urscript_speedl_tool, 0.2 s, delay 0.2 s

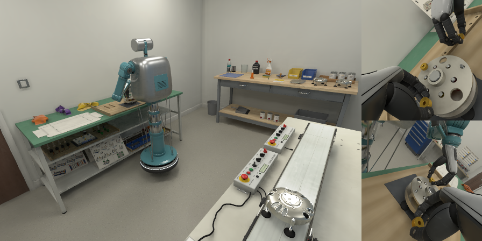R -589 632 2341, 0 100 0, -49 0 -87, 18, tips 15 30 124, 24 63 125, 6 64 125. L -667 632 2166, 0 100 0, 66 0 -76, 18, tips 15 -29 124, 24 -61 125, 7 -63 125. Base. Camera 739, -2 41 91, 100 4 0

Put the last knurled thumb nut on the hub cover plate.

speedl(in_tool([0.039, 0.111, -0.022, -0.03, 0.02, -0.69]), a=5) # right
rq_move(246) # right
set_thumb([0.000, 0.000, 0.000]) # right
set_index([0.000, 0.000, 0.000]) # right
set_middle([0.000, 0.000, 0.000]) # right
speedl(in_tool([0.000, 0.000, 0.000, 0.00, 0.00, 0.00]), a=5) # left
rq_move(248) # left
set_thumb([0.000, 0.000, 0.000]) # left
set_index([0.000, 0.000, 0.000]) # left
set_middle([0.000, 0.000, 0.000]) # left
set_base([0.000, 0.000, 0.00])
